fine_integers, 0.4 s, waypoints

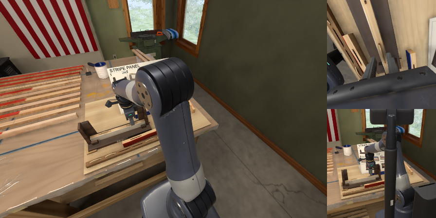R 493 111 99, 0 0 -100, 100 1 0, 28. Base. Camera 16 122 628, 66 -28 -70, -39 -92 0
49348,11084,9869,-22075,-22331,20,2758,0,0,0

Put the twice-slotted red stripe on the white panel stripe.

43034,6491,11303,-21944,-22469,80,2758,-1,89,-3
